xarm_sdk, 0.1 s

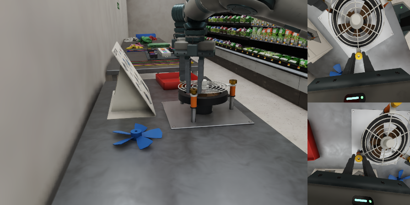R 666 -87 949, 0 0 -100, -26 97 0, 29. L 588 109 949, 0 0 -100, -100 6 0, 27. Camera 469 959 1189, 29 -90 -32, -96 -29 -3
right.set_servo_cartesian([666.0, -86.6, 948.9, 179.9, 0.0, -165.1])
right.set_gripper_position(192)
left.set_servo_cartesian([588.4, 109.4, 948.8, -179.8, 0.0, -93.6])
left.set_gripper_position(179)

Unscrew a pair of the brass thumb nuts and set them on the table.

right.set_servo_cartesian([665.4, -87.1, 949.9, 179.9, -0.1, -127.6])
right.set_gripper_position(0)
left.set_servo_cartesian([587.4, 109.7, 948.8, -179.9, 0.0, -56.1])
left.set_gripper_position(0)
